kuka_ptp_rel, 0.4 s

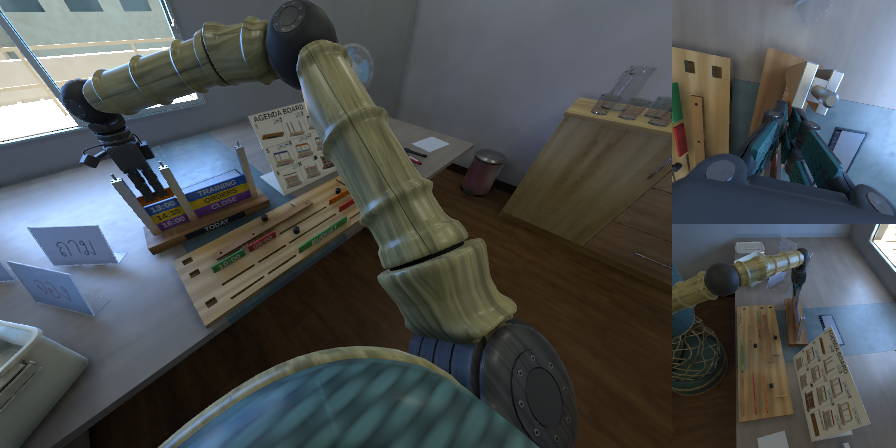R joints 122 10 55 74 -51 -75 -42, 849 59 169, 1 0 -100, 100 2 1, 5. Torso joints 442. Camera 117 -49 545, 58 -43 -69, -59 -81 0

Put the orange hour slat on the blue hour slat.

PTP_REL {A1 -0.13, A2 0.01, A3 -0.01, A4 0.09, A5 -0.12, A6 0.14, A7 0.09}
GRIP(0.0)
